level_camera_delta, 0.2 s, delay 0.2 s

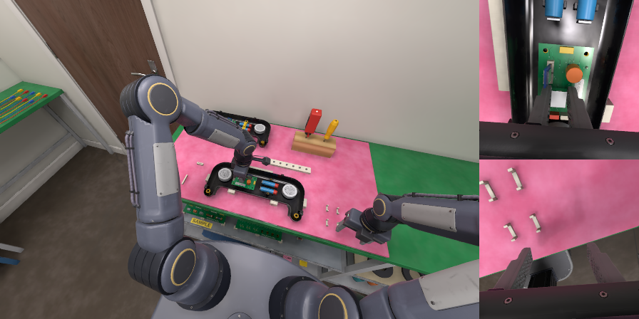R 381 652 172, 0 100 0, 85 0 -53, 70. L 13 671 413, 0 100 0, -29 0 -96, 19. Base. Camera 715, 0 80 61, 100 0 0

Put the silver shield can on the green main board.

R500500500 L499509501500500500490 B500500500
